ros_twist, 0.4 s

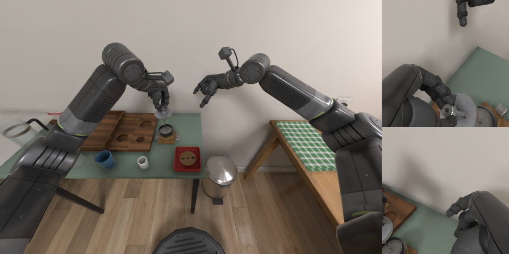R 584 -117 212, -6 61 -79, 100 10 0, 58, tips 15 -3 124, 15 97 125, 6 44 74, -10 40 66, -21 39 59. L 565 35 191, 0 0 -100, -90 44 0, 14, tips 13 -33 124, 23 -61 125, 6 -63 125, -11 -43 56, -22 -42 51. Base. Camera 141 -14 499, 69 -12 -71, -15 -99 2

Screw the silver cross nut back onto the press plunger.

right_twist: {linear: {x: 0.000, y: 0.000, z: 0.000}, angular: {x: 0.00, y: 0.00, z: 0.00}}
right_gripper: {position: 0.058}
right_thumb: {thumb_x: 0.000, thumb_y: 0.000, thumb_z: 0.000}
right_index: {index_x: 0.000, index_y: 0.000, index_z: 0.000}
right_middle: {middle_x: 0.000, middle_y: 0.000, middle_z: 0.000}
right_ring: {ring_x: 0.000, ring_y: 0.000, ring_z: 0.000}
right_little: {little_x: 0.000, little_y: 0.000, little_z: 0.000}
left_twist: {linear: {x: -0.001, y: 0.000, z: -0.012}, angular: {x: 0.00, y: 0.00, z: 0.00}}
left_gripper: {position: 0.000}
left_thumb: {thumb_x: 0.000, thumb_y: 0.000, thumb_z: 0.000}
left_index: {index_x: 0.000, index_y: 0.000, index_z: 0.000}
left_middle: {middle_x: 0.000, middle_y: 0.000, middle_z: 0.000}
left_ring: {ring_x: 0.000, ring_y: 0.000, ring_z: 0.000}
left_little: {little_x: 0.000, little_y: 0.000, little_z: 0.000}
cmd_vel: {linear: {x: 0.000, y: 0.000}, angular: {z: 0.000}}
